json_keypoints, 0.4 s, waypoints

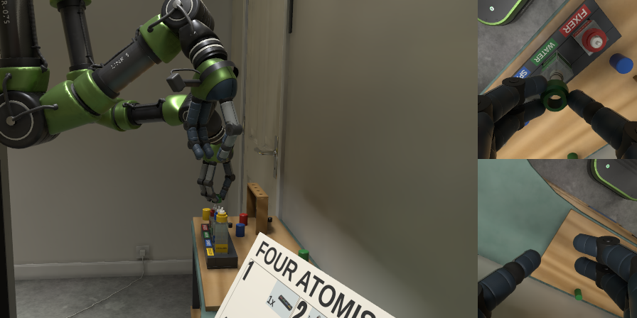R 421 -340 1139, 0 0 -100, -57 82 0, 28, tips 0 -23 145, 12 22 146, -12 22 147. L 471 23 971, 0 0 -100, 77 64 0, 17, tips 0 17 146, 12 -17 147, -12 -17 147. Base. Camera 346 -1087 1251, 16 97 -16, 99 -15 3
{"right": {"points": [420.8, -339.7, 1258.8, 434.6, -359.7, 1138.8, 407.1, -319.9, 1138.8], "thumb": [0.0, -23.3, 145.0], "index": [11.5, 22.1, 146.4], "middle": [-11.5, 22.3, 146.8]}, "left": {"points": [470.7, 23.6, 1090.5, 485.2, 35.2, 970.5, 456.6, 11.5, 970.5], "thumb": [0.0, 17.1, 145.5], "index": [11.5, -17.1, 146.9], "middle": [-11.5, -17.2, 146.6]}, "base": [0.0, 0.0, 0.000]}

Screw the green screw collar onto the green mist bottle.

{"right": {"points": [420.7, -339.6, 1258.8, 434.4, -359.6, 1138.8, 407.0, -319.9, 1138.8], "thumb": [0.0, -22.9, 145.0], "index": [11.5, 22.0, 146.4], "middle": [-11.5, 21.8, 146.8]}, "left": {"points": [475.0, 22.3, 1085.4, 481.3, 29.9, 965.3, 464.2, 15.8, 965.5], "thumb": [0.0, 12.8, 144.3], "index": [11.5, -12.2, 145.1], "middle": [-11.5, -15.4, 145.8]}, "base": [-0.1, 0.0, 0.000]}
